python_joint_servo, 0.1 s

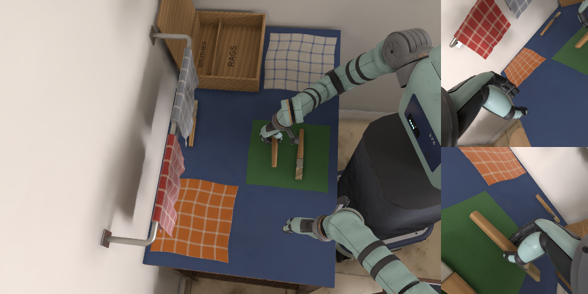R joints 27 21 -15 116 69 -142 102, 450 -196 57, -24 9 -97, 92 -30 -26, 16, tips 13 23 104, 18 52 106, 3 53 105. L joints 105 71 -100 125 -137 57 -124, 479 140 193, 0 0 -100, -93 37 0, 32, tips 13 -17 105, 18 -61 105, 3 -62 106. Torso joints 234. Base. Camera 645 332 1364, -1 -39 -92, -97 23 -9
right.servo_j([0.471, 0.375, -0.267, 2.030, 1.196, -2.482, 1.774])
right.gripper.move(0.016)
right.move_thumb(0.013, 0.023, 0.104)
right.move_index(0.018, 0.052, 0.106)
right.move_middle(0.003, 0.053, 0.105)
left.servo_j([1.835, 1.232, -1.744, 2.189, -2.389, 1.001, -2.160])
left.gripper.move(0.032)
left.move_thumb(0.013, -0.017, 0.105)
left.move_index(0.018, -0.061, 0.105)
left.move_middle(0.003, -0.062, 0.106)
torso.move(0.234)
base.move(0.000, 0.000, 0.000)

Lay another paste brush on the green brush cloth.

right.servo_j([0.441, 0.270, -0.271, 2.080, 1.319, -2.734, 1.967])
right.gripper.move(0.002)
right.move_thumb(0.014, 0.034, 0.101)
right.move_index(0.018, 0.045, 0.104)
right.move_middle(0.004, 0.049, 0.104)
left.move_middle(0.003, -0.061, 0.106)
